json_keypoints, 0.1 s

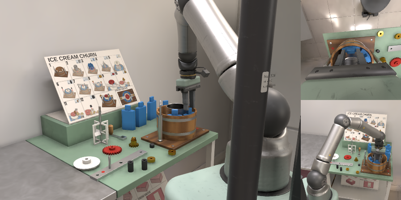R 572 -170 152, -7 -3 -100, -37 93 0, 34. Base. Camera -409 505 512, 86 -43 -27, -45 -89 -1
{"arm": {"points": [579.6, -166.9, 271.9, 581.8, -195.3, 152.2, 561.7, -144.9, 152.2]}, "base": [0.0, 0.0, 0.000]}

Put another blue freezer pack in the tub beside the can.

{"arm": {"points": [594.2, -168.0, 295.8, 602.5, -194.9, 176.0, 575.3, -148.0, 175.8]}}
